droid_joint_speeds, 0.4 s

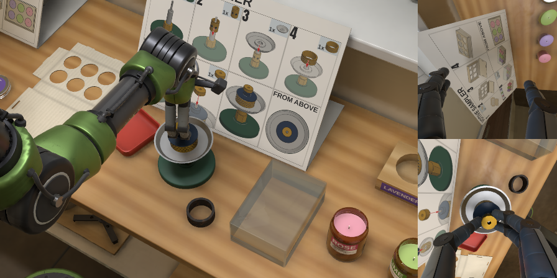R joints -22 3 78 14 -50 154, 476 -47 128, -9 -7 -99, -74 -66 12, 15, tips 0 -16 144, 12 16 146, -12 16 145. L joints 41 1 105 -28 -108 -46, 383 547 280, 34 29 -89, -94 11 -33, 126, tips 0 75 145, 12 -74 147, -12 -74 147. Torso joints 819. Base. Camera 39 -726 1154, 35 48 -80, 77 -64 -4

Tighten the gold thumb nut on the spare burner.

[0.00, 0.00, 0.00, -0.01, 0.01, 0.02, 1.00, 0.000, -0.026, 0.014, 0.000, 0.019, 0.009, 0.000, 0.018, 0.008, 0.00, 0.00, 0.00, 0.00, 0.00, 0.00, 0.00, 0.000, 0.000, 0.000, 0.000, 0.000, 0.000, 0.000, 0.000, 0.000, 0.000, 0.000, 0.000, 0.000]
